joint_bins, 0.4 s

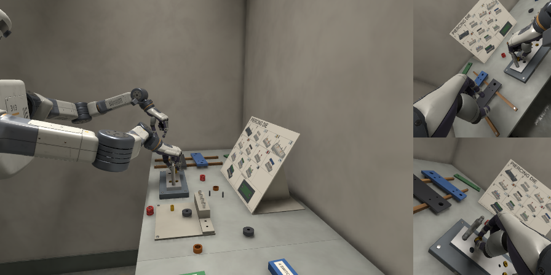R joints 74 0 -89 77 28 -73 86, 625 138 837, 18 10 -98, 98 2 18, 1, tips 15 36 124, 16 58 124, 7 45 63, -10 43 55, -22 42 51. L joints 58 63 -44 94 81 -71 -6, 593 359 943, 0 0 -100, -88 47 0, 11, tips 15 -28 124, 15 -66 125, 6 -43 74, -10 -40 66, -21 -39 59. Torso joints 621. Base. Camera 431 -903 1209, 30 93 -22, 95 -31 0

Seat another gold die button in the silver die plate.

128 130 126 133 126 127 132 0 128 128 128 128 128 128 128 128 128 128 128 128 128 128 128 128 128 128 128 128 128 128 29 128 128 128 128 128 128 128 128 128 128 128 128 128 128 128 128 128 128 128
